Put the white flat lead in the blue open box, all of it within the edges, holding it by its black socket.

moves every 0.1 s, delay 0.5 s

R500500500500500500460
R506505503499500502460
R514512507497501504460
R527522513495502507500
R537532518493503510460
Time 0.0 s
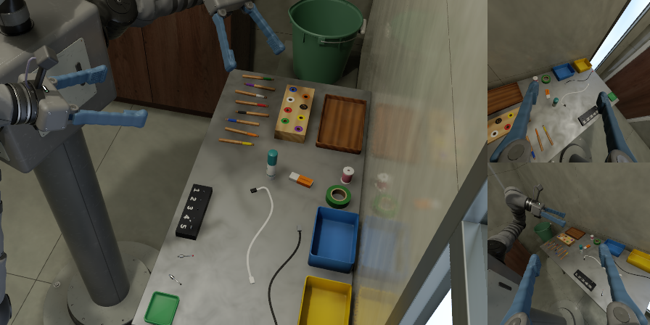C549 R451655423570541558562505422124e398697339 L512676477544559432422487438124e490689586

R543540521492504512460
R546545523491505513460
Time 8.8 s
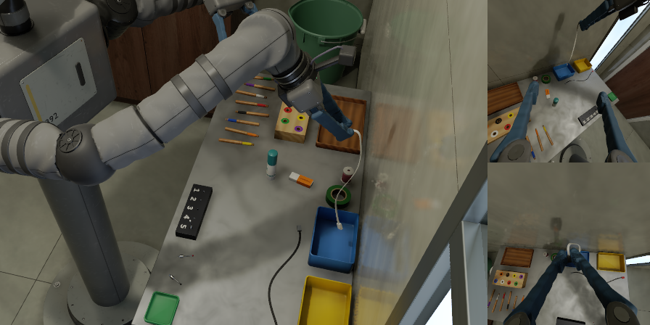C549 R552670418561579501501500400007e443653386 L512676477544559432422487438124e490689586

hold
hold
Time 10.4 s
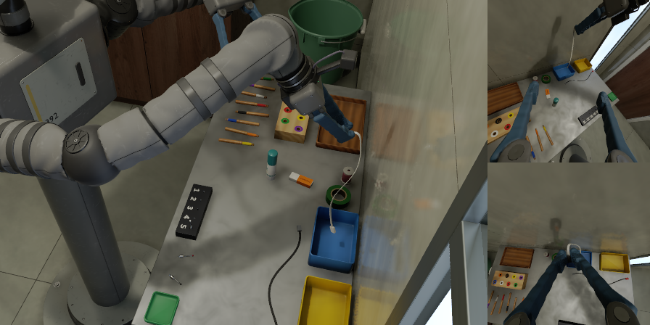C549 R555677422561579501501500400007e445656389 L512676477544559432423487438124e490689586

R510524515
R507523506
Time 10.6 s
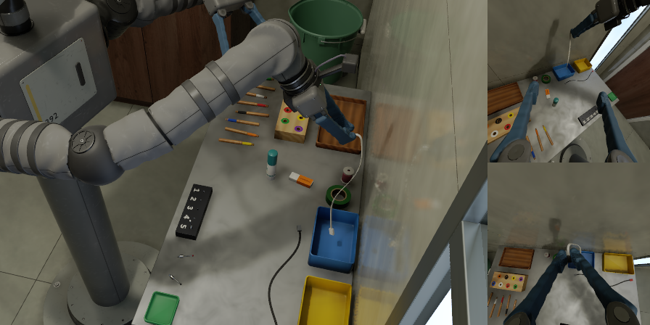C549 R556681425561579501501500400007e446658391 L512676477544559432423487438124e490689586

R505523495
R502525484
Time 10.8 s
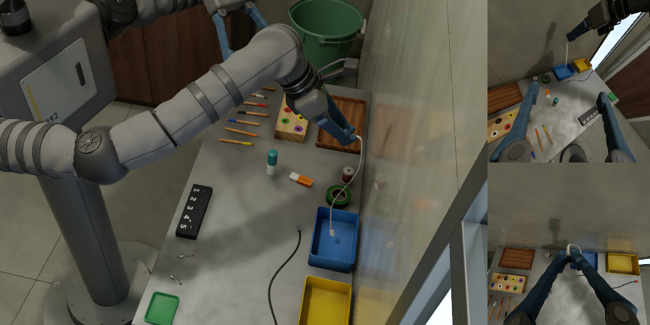C549 R558685428561579501501500400007e447661393 L512676477544559432422487438124e490689586

R501528478
R497533472
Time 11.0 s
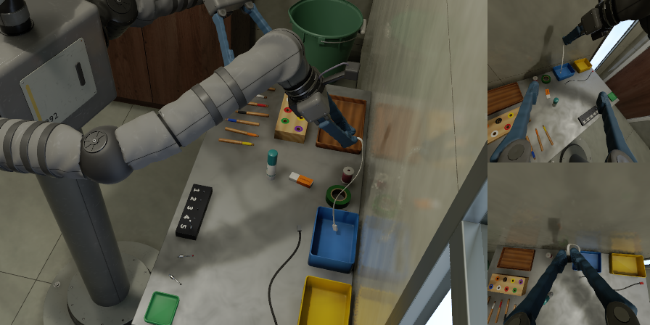C549 R560689431561579501501500400007e448663395 L512676477544559432423487438124e490689586

R493535468
R489538467500500501500
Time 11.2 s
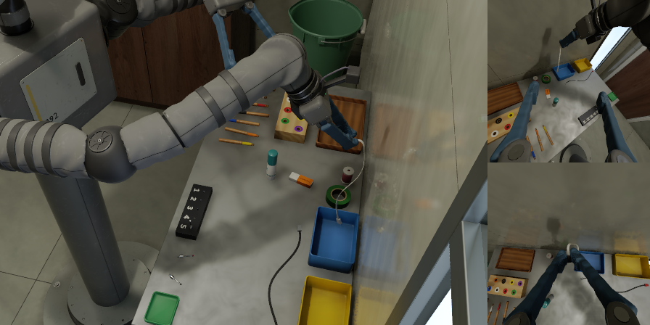C549 R560693431561579500501500400007e448665395 L512676477544559432423487438124e490689586

R487541469
R488545478500500502500
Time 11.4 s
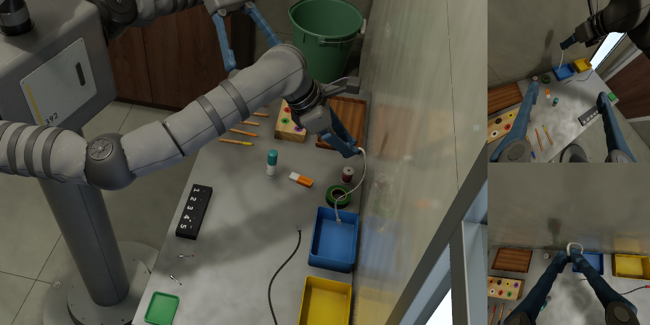C549 R561697427561579501501500400007e448668392 L512676477544559432422487438124e490689586

R489548488500500502500
R492548505500500502500
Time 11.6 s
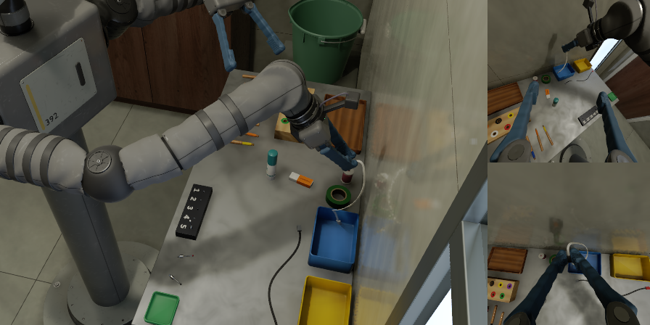C549 R560703422562579500501500400007e446672387 L512676477544559432422487438124e490689586

R495546518
R496541531500500502500e504514512
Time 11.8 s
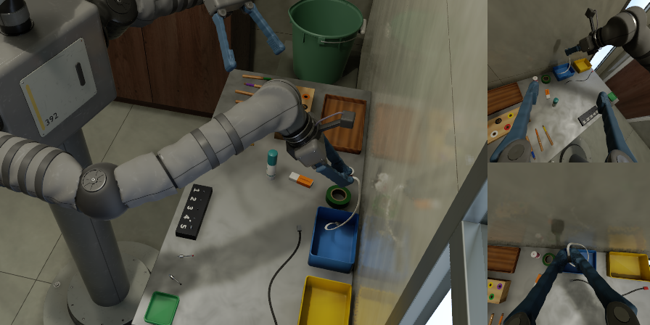C549 R558710417561579500501500400007e444677382 L512676477544559432422487438124e490689586

R496539535e506510515
R499540528
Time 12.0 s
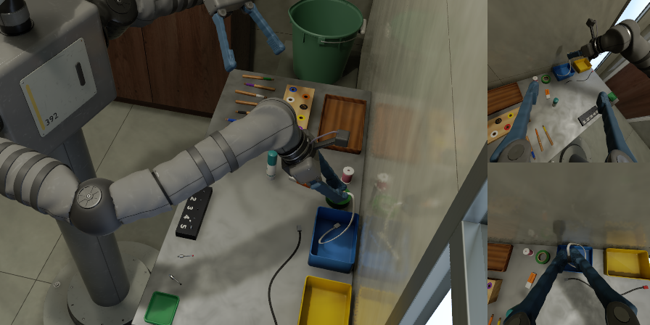C549 R556718414560580501501500400007e442681378 L512676477544559432422487438124e490689586

R504544518500500501500
R511544503500500501500
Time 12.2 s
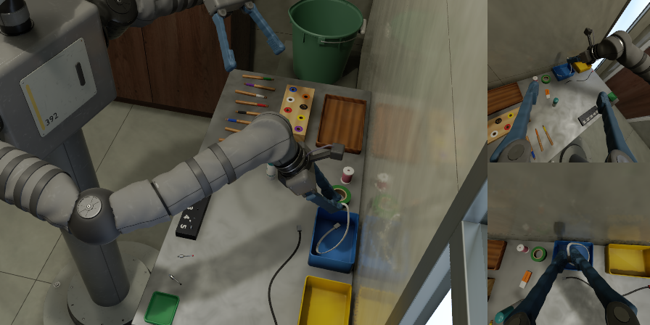C549 R555726416560580501501500400007e442686378 L512676477544559432422487438124e490689586

R515540495500500501500
R515533489500500501500
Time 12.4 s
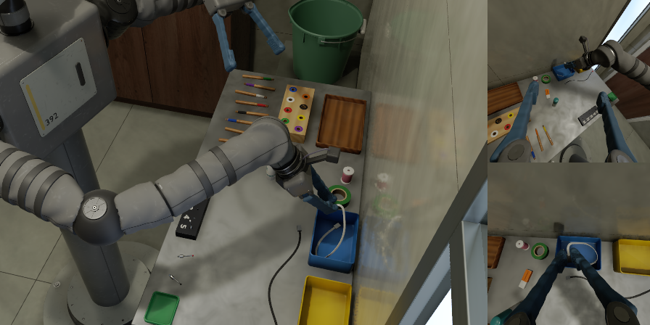C549 R554733422559581500501500400007e443688381 L512676477544559432423487438124e490689586

R514526489
R511520490
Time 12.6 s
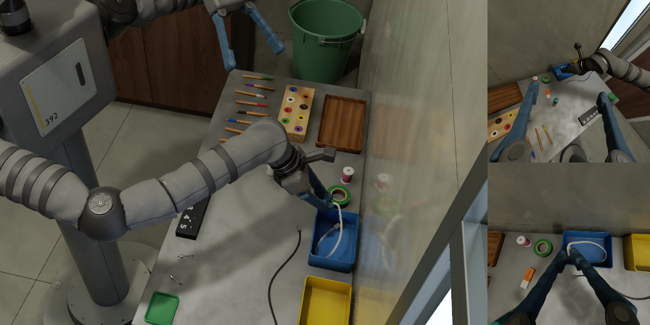C549 R555740426558581500501500400007e444690384 L512676477544559432423487438124e490689586

R509514493
R505509495
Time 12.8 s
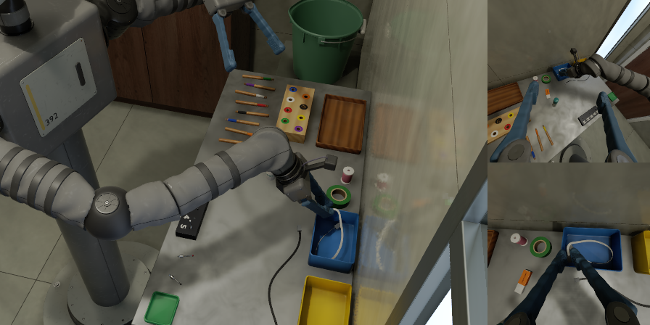C549 R557747425557582500501500400007e445694387 L512676477544559432423487438124e490689586

hold
hold
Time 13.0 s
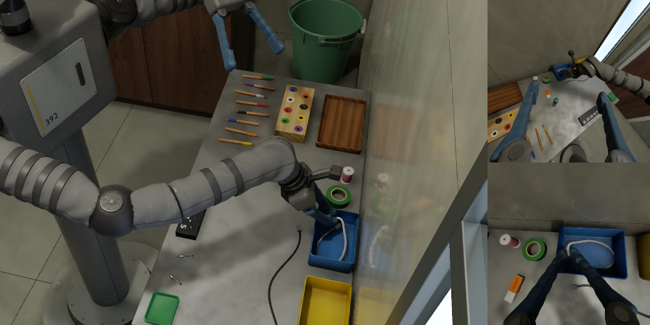C549 R559752423557582501501500400007e445696390 L512676477544559432423487438124e490689586

hold
hold
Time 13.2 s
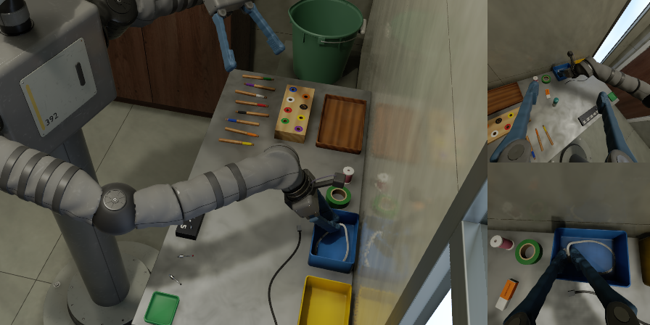C549 R561755422557582500501500400007e446697392 L512676477544559432423487438124e490689586

R500500500500500500514
hold
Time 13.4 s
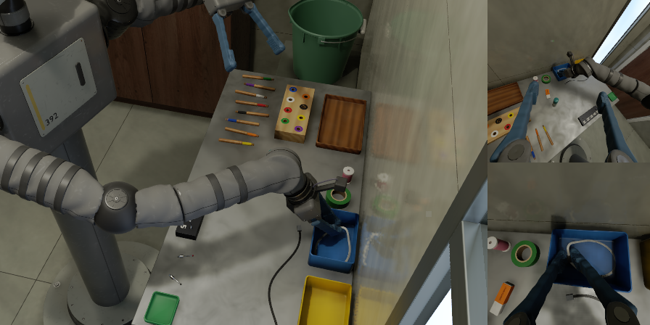C549 R562756421557582500501500400007e446698393 L512676477544559432423487438124e490689586

hold
hold
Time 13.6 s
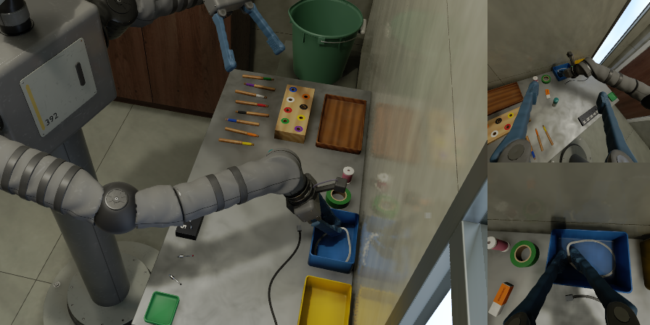C549 R562756421557582500501500400007e446698393 L512676477544559432422487438124e490689586

hold
hold
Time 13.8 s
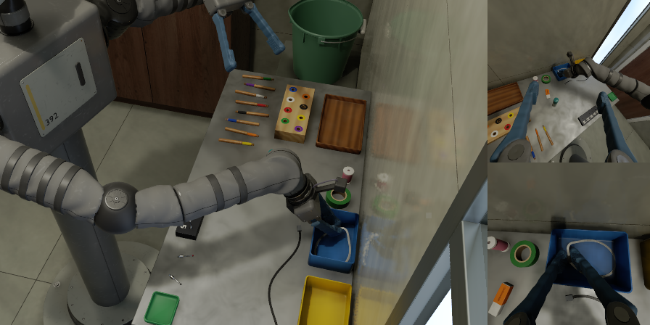C549 R562756421557582500501500400007e446698393 L512676477544559432422487438124e490689586

hold
R499493500
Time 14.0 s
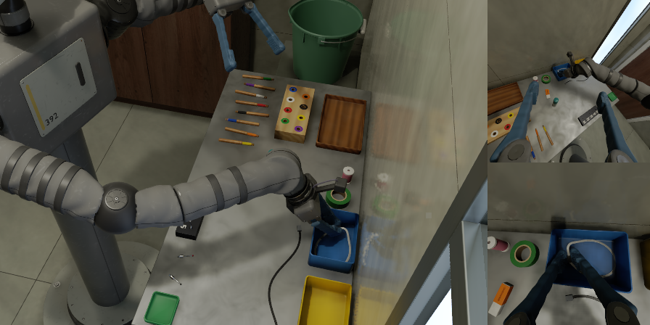C549 R562756421557582500501500400014e446698393 L512676477544559432422487438124e490689586

R497482501
R493468501
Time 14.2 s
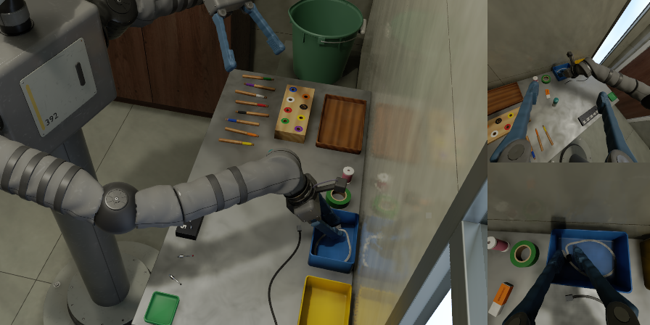C549 R562756421557582500501500400022e446698393 L512676477544559432422487438124e490689586

R488457501
R483452501
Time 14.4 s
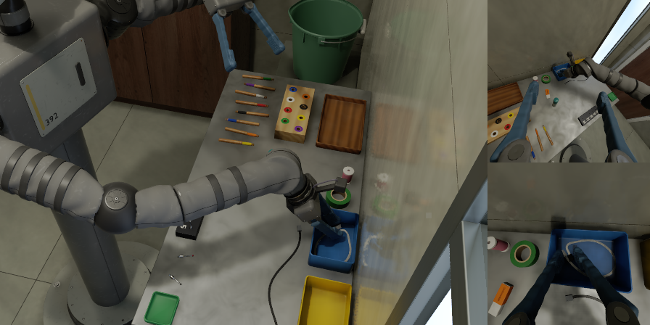C549 R562756421557582500501500400022e446698393 L512676477544559432422487438124e490689586

R478451502500500501540
R474453503500500501540
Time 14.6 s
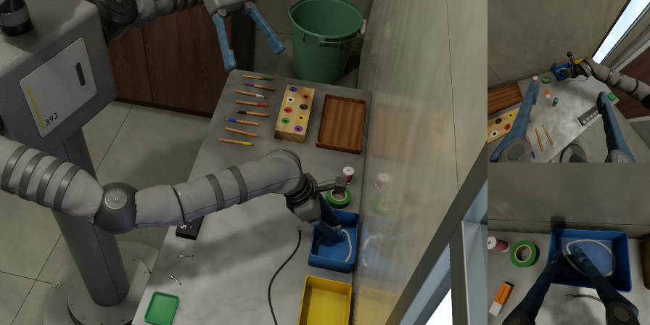C549 R561754421557582500501500400022e446697392 L512676477544559432422487438124e490689586

R471454503500500501540
R471460503501500501540
